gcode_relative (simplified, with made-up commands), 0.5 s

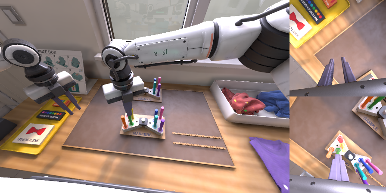R 384 101 163, 0 1 -100, 50 -87 -1, 0. L 379 360 160, 0 0 -100, 87 -50 0, 25. Base. Camera 148 8 528, 68 6 -73, 10 -100 0

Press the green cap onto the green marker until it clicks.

T1 G91 G1 X0.5 Y0.2 Z-9.4
